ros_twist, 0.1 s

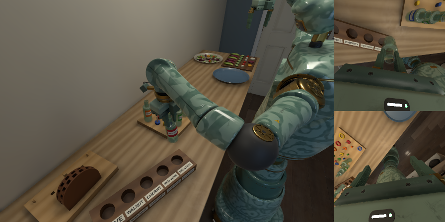R 310 -302 461, 0 0 -100, -56 -83 0, 110. L 395 432 248, -1 -17 -99, -17 -97 17, 24. Base. Camera 131 814 653, 47 -64 -61, -82 -58 -2

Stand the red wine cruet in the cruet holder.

right_twist: {linear: {x: 0.000, y: 0.000, z: 0.000}, angular: {x: 0.00, y: 0.00, z: 0.00}}
right_gripper: {position: 0.110}
left_twist: {linear: {x: -0.055, y: 0.219, z: -0.071}, angular: {x: -0.08, y: 0.01, z: 0.50}}
left_gripper: {position: 0.000}
cmd_vel: {linear: {x: 0.000, y: 0.000}, angular: {z: 0.00}}
